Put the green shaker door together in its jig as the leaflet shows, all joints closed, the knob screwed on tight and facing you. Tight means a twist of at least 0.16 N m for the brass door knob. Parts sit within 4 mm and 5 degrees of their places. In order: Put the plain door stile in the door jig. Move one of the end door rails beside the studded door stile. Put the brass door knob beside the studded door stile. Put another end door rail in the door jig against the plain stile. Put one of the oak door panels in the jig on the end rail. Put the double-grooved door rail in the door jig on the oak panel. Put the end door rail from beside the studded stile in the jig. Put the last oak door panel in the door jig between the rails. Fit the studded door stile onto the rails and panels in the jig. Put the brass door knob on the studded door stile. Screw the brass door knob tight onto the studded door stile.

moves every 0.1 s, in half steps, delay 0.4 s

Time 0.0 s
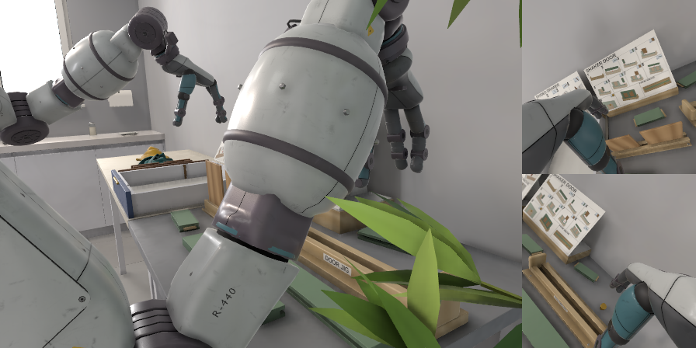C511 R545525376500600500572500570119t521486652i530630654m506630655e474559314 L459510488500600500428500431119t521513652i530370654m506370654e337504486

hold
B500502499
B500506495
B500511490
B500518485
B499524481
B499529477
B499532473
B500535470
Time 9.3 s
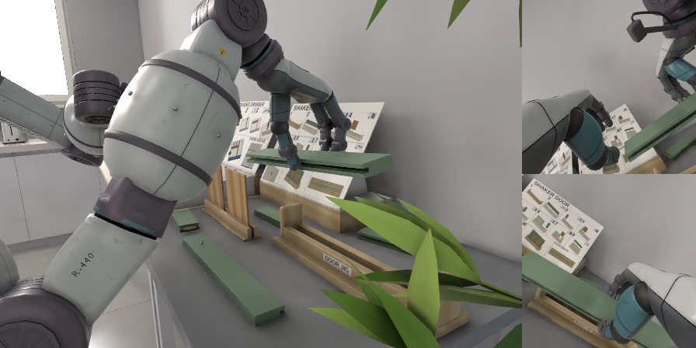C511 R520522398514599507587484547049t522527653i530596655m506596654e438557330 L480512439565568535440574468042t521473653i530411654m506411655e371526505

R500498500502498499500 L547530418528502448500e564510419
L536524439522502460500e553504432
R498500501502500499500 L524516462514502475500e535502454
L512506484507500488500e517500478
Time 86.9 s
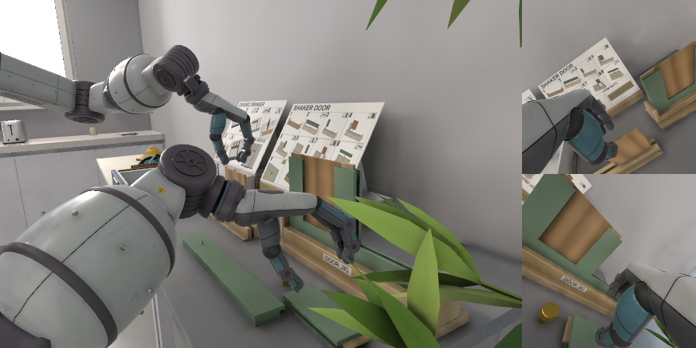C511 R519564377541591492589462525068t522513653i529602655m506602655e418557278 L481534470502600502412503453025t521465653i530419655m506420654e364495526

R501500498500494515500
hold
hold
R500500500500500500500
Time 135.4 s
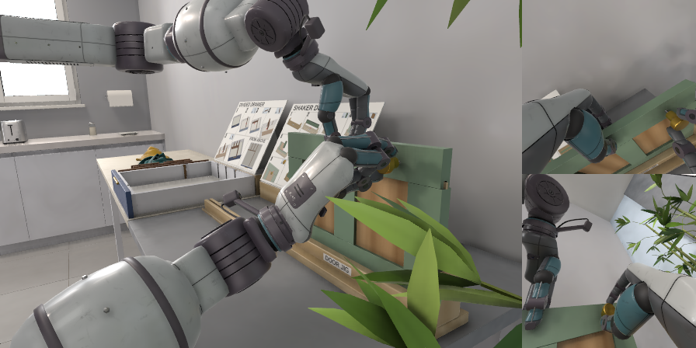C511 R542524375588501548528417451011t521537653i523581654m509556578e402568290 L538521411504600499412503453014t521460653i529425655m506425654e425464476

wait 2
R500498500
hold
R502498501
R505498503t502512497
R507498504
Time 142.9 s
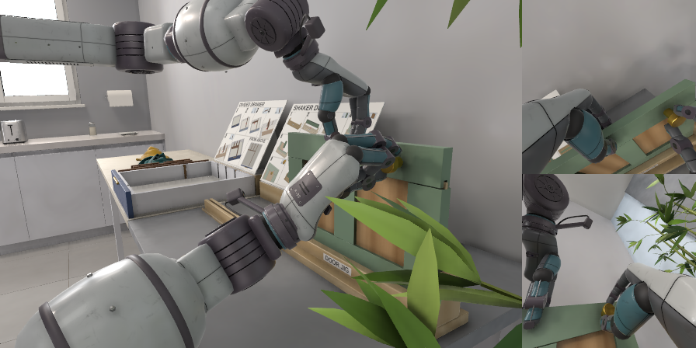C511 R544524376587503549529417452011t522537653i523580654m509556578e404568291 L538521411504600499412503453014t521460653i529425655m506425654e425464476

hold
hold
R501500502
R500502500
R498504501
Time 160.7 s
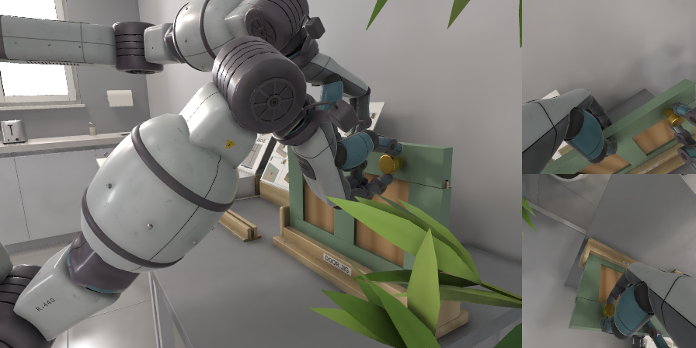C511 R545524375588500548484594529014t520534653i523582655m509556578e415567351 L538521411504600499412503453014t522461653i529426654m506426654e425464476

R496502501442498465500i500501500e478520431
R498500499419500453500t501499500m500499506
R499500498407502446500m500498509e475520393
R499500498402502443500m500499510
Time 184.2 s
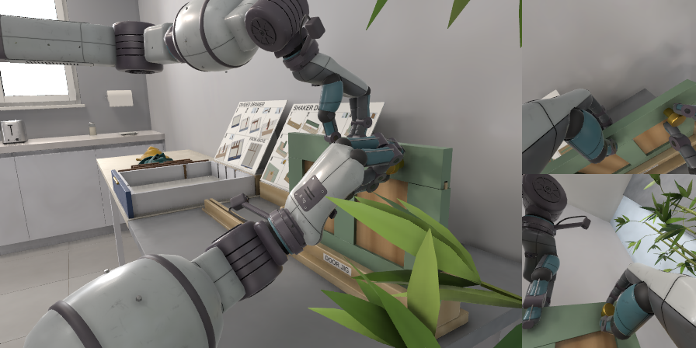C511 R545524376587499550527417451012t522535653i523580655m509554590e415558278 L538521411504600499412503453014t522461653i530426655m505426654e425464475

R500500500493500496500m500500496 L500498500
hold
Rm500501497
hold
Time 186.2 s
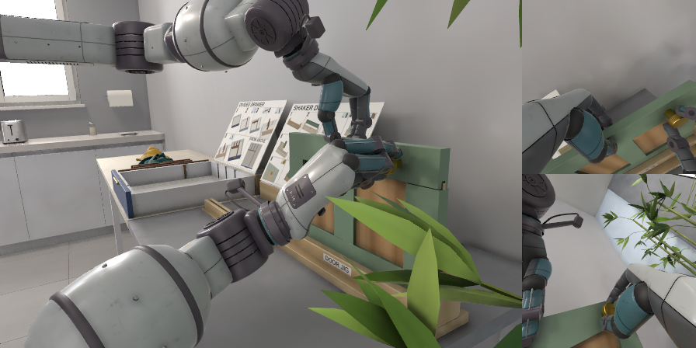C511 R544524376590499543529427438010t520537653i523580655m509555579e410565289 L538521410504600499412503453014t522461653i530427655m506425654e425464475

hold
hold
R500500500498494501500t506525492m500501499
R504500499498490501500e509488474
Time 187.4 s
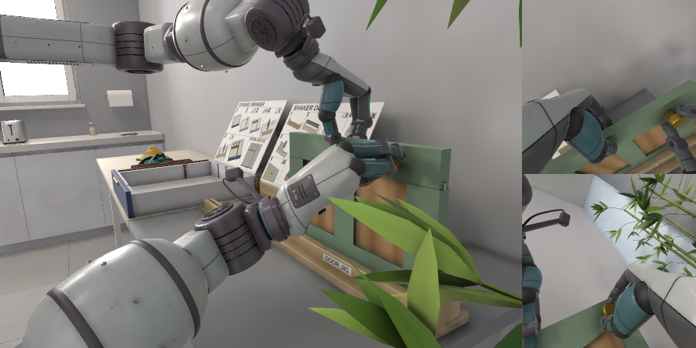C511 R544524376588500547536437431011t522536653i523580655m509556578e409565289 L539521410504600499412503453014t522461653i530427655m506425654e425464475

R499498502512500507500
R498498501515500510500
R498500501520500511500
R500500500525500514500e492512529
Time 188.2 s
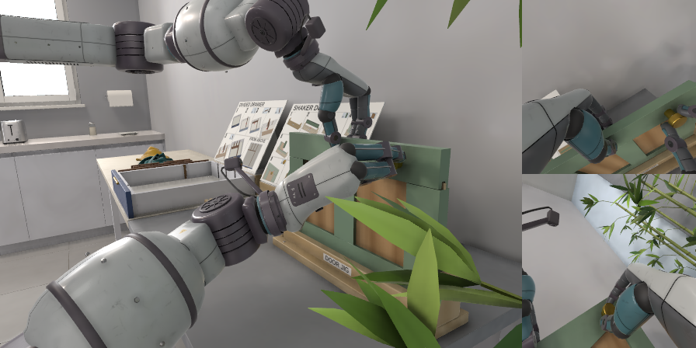C511 R544524376588500548541449424011t521536653i523580655m509556578e407568294 L539521411504600499412503453014t522461653i530427655m505425654e425464475

R498498501540500522500
R500500500540500524500e495510545
R500498500540500522500
R500498500540500522500
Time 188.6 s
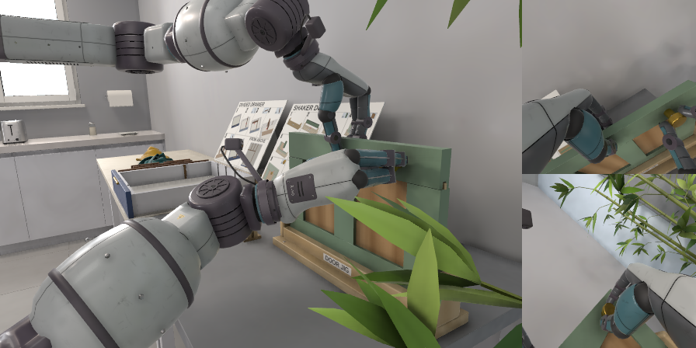C511 R544524376588499547545473415011t521536653i523580655m509556578e405570302 L539521410504600499412503453014t522461653i530426655m505425654e426464475

R498500501538500522500e500504544
R498498501538500522500
R500498500540500522500e505502540
R500500500540500524500
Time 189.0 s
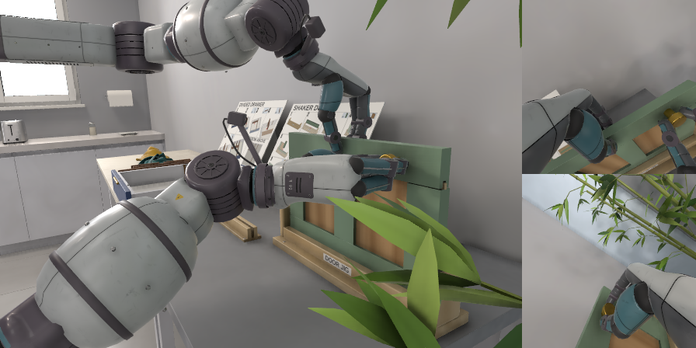C511 R544524376588499547547500412011t522536653i523580655m509556578e403572310 L538521410504600499412503453014t522461653i530427655m505425654e426464475

R500498500540500522500 Lt503477493
R500498500540500522500e506498542
R500498500540500522500
R500498500538500522500
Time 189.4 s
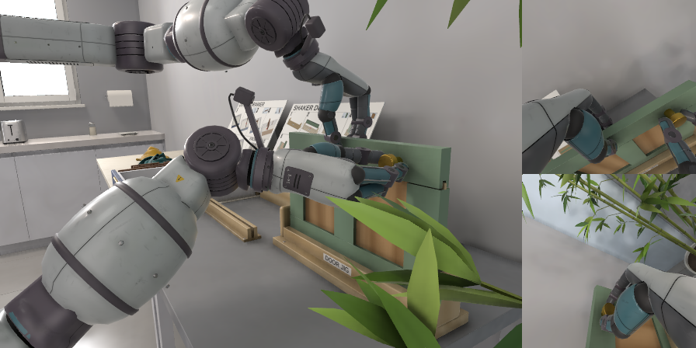C511 R544524376588499547545530416011t522536653i523580655m509556578e403574319 L539521410504600499412503453014t522461653i530427655m505425654e425464475

R500500500538498522500e509496543
R498500501540498522500
R500498500537500520500e512494540
R500498500530500516500
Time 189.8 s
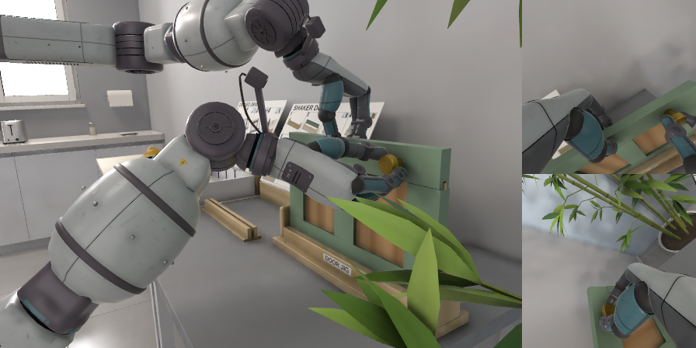C511 R544523376588499547537562431011t521536653i523580655m509556578e404573328 L539521410504600499412503453014t522461653i530427655m505425654e425464475

R501498502520500513500
R500500500498500499500 L500498500
Rt510525492
hold
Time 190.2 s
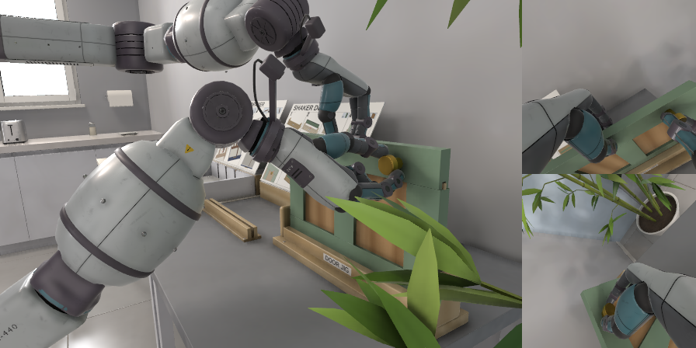C511 R544524375588499547527583451011t519537653i523580655m509556578e405573337 L538521411504600499412503453014t522461653i530427655m505425654e425464475

hold
hold
R502500499507500504500
R502498501515498510500e510496512
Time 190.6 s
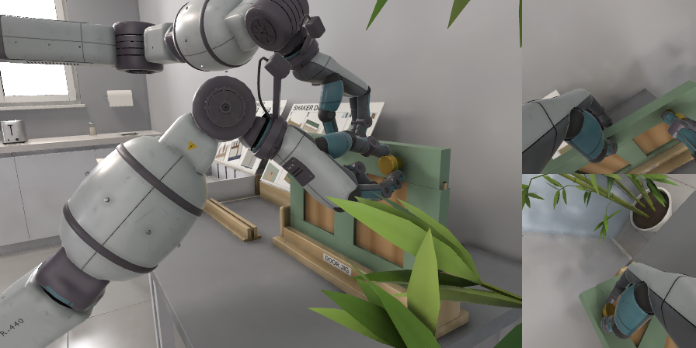C511 R545524375588500547525585453011t519536653i524579655m509556578e406572339 L539521411504600499412503453014t522461653i530427655m505425654e425464475

R502498501520498511500
R500500500520500511500
Rt510525492
R500500500506500505500
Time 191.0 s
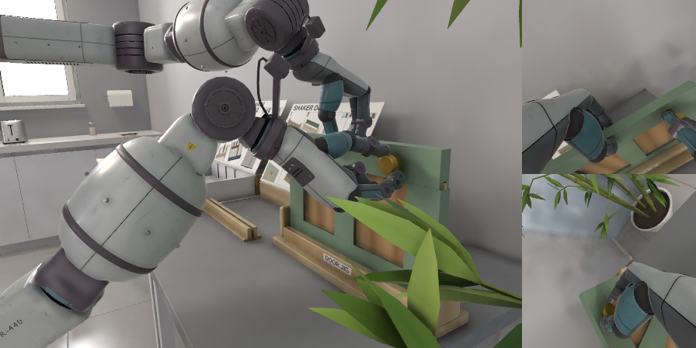C511 R545524375588500547525585453011t519536653i524579655m509556578e406572339 L539521411504600499412503453014t522461653i530427655m505425654e425464475

hold
hold
Rt511526492
hold
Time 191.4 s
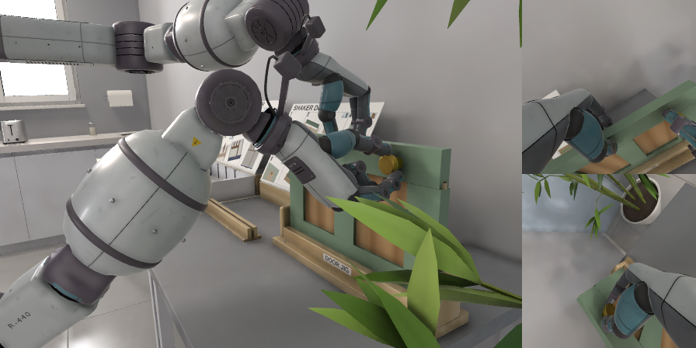C511 R545524375588500547519591464011t519537653i524579655m509556578e407571343 L539521411504600499412503453014t522461653i530426655m505425654e425464475

hold
Rt506513497i501488497
Rt499500500i500499500
Rt500499500i500501500
hold
Rt501500500i500501500
Rt501499500
Rt500495500i499504500m500500501
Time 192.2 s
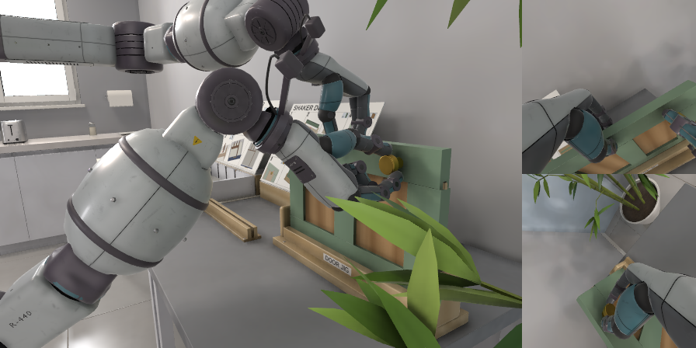C511 R545524375588500547519592465013t518535653i524580655m509556578e407571343 L538521411504600499412503453014t522461653i530426655m505425654e425464475

Rt502490499i498509499m500499506
Rt502491500i498511499m500498509
Rt502495500i499506500m500498509
Ri500501500m499500507
Rt501500500m499500505
Ri500499500
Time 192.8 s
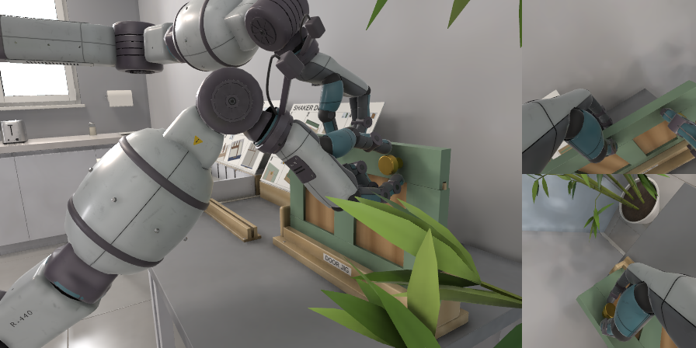C511 R545524375588500547518592465021t519530653i523586655m509556580e407571343 L539521411504600499412503453014t522461653i530426655m505425654e425464475

Rm500500502
hold
hold
R481500491t500498500i499502500 L498502499
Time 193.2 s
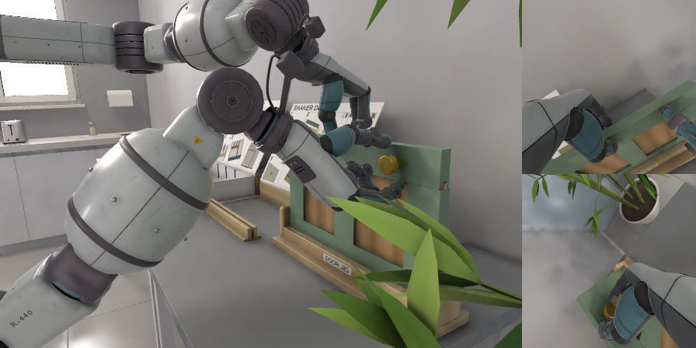C511 R545524375588500547518592465028t521525653i522591654m508554591e407571343 L539521411504600499412503453014t522461653i530426655m505425654e425464475

R463500482e473512481 L498504499
R453502476493496498500i500501500 L498504499
R456504477484492494500 Lt502482495i499512496m500504499
R461508480471488492500 L500504500t500494499i500504499m500501500
R468512484459484489500e479510408 Lt500501500i500499500m500499500
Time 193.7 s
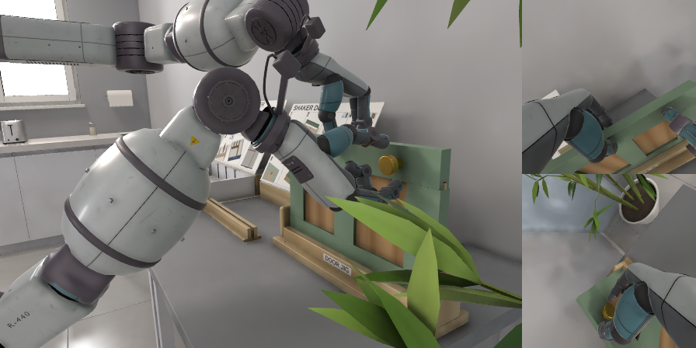C511 R543524374588500547518592465029t521524653i522592654m508554592e407571343 L539521411504600499412503453014t522461653i530426655m505425654e425464475

R471514486452482487500e491502376
R469514486452480487500e490496374 Lt500501500i500499500m500499500
R467512487454480486500e488492387 Lm500499500
R467512487454480486500 L500494500t500502500i500497500m500497500
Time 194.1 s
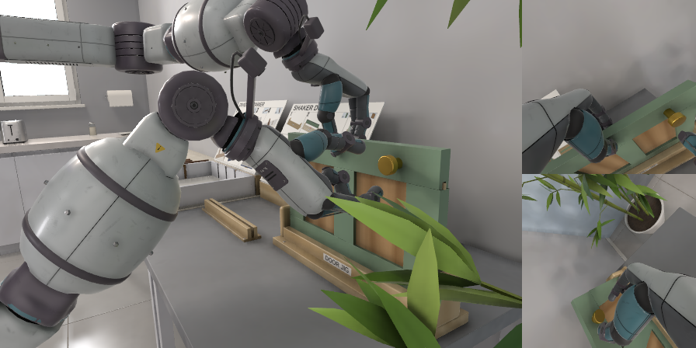C511 R534525370585504552524585454030t521523653i522593654m508554593e400574334 L538521410504600499412503453016t522462654i530426655m505425654e425465475

R468514489452480485500 L500474500t500506499i500491499m500494499
R469512488452480485500e488480401 L498450501t500509499i500489499m500491500
R468510489452480487500e492474400 L483436499503500497500t500508500i500490500m500491501
R467512487452480487500e492470402 L462442499504500493500t500504500i500495500
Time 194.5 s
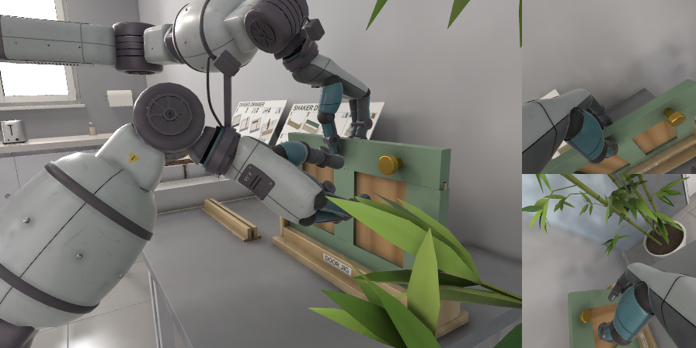C511 R528528368580513559537566435030t521523653i522593654m508554593e398574311 L538522410504600499412503453019t522463654i530424655m505424654e425465476

R468512489452480487500e493466406 L431456499508500485500m500497500
R466514491452480487500e494462408 L405476503509500483500
R466512491454480486500e497460413 L390486501511500480500
R468510491457482488500e497458420 L392488500511500480500e464488554
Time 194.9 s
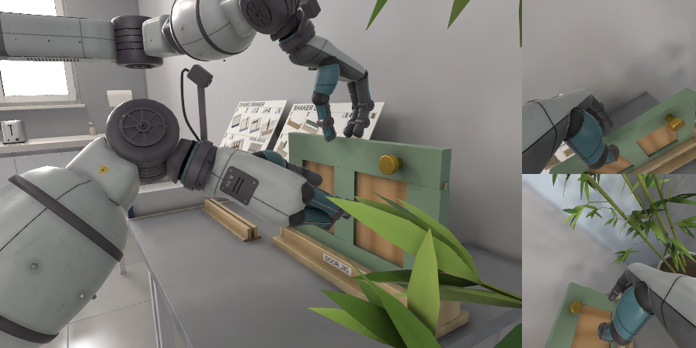C511 R521531366573529562553534422030t521523653i522593654m508554593e395570291 L536512410506600500412505453039t522472653i530412655m505413655e425461476

R475510493464484490500e502464435 L408492500511500482500e472490539
R482506495472488491500e503470453 L431492499509500487500e480488525
R491508496484494496500e500482473 L462502499
Re501492489 L488502501
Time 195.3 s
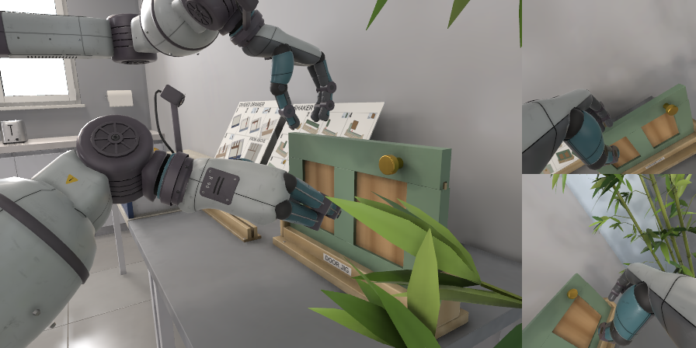C511 R514534363568542560565502424030t521523653i522593654m508554593e394563273 L518506411520598506414520454040t522472653i530412654m505412654e418457488

hold
hold
hold
hold
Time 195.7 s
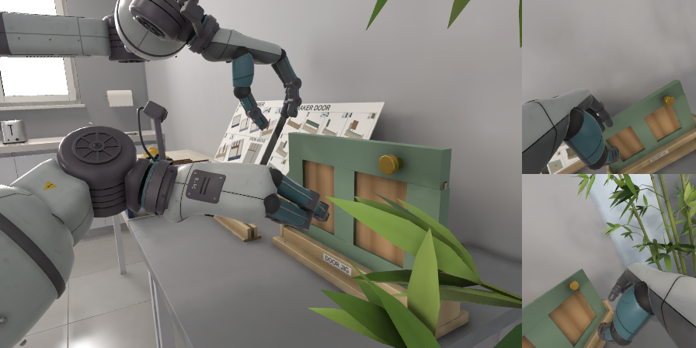C511 R510536362566549557570487430030t521523653i522593654m508554593e394557263 L506505410528596511416529455040t522472653i530412654m505412654e414456494

hold
hold
hold
R500500500
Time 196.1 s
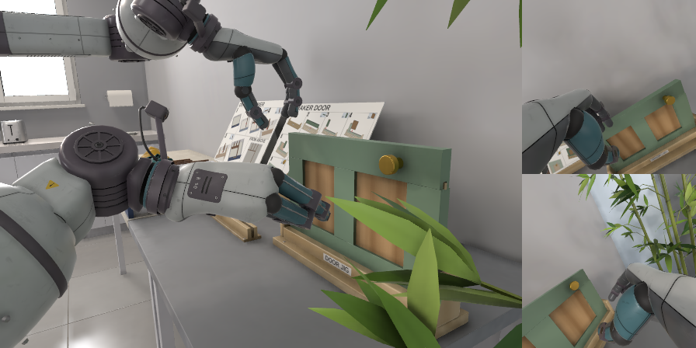C511 R510536362566549557570487430030t521523653i522593654m508554593e395557263 L507505411527596511415529455040t522472653i530412654m505412654e414455494

hold
hold
hold
hold
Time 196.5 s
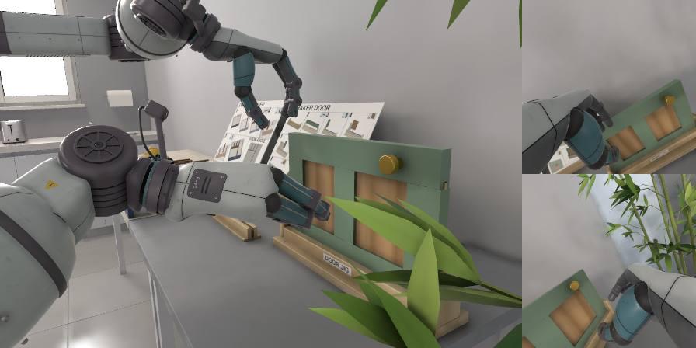C511 R510536362566549557570487430030t521523653i522593654m508554593e395557263 L507505411527596511415529455040t522472653i530412654m505412654e414455494

hold
hold
hold
hold
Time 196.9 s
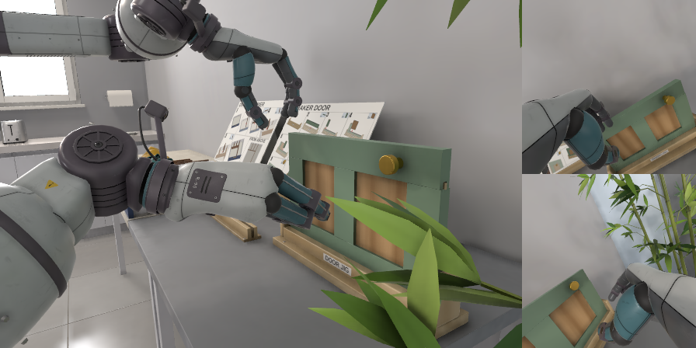C511 R510536362566549557570487430030t521523653i522593654m508554593e394557263 L507505411527596511415529455040t522472653i530412654m505412654e414455494

done
